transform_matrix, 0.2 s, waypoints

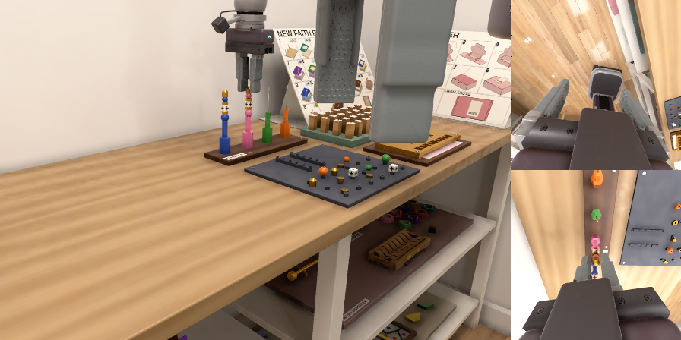R 434 -543 144, 0 0 -100, -76 65 0, 22. L 470 197 254, 0 0 -100, 0 -100 0, 94. Base. Camera 576 457 303, -15 -93 -33, -99 15 3
right matrix: -0.646 -0.763 -0.005 0.434 -0.763 0.646 0.001 -0.543 0.002 0.005 -1.000 0.144; gripper: 0.022
left matrix: 1.000 0.000 -0.002 0.470 0.000 -1.000 0.001 0.197 -0.002 -0.001 -1.000 0.254; gripper: 0.094
base: 0.000 0.000 0.000

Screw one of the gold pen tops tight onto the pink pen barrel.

right matrix: -0.222 -0.975 -0.003 0.434 -0.975 0.222 0.003 -0.544 -0.003 0.003 -1.000 0.144
left matrix: 1.000 0.000 -0.001 0.470 0.000 -1.000 0.000 0.197 -0.001 0.000 -1.000 0.254
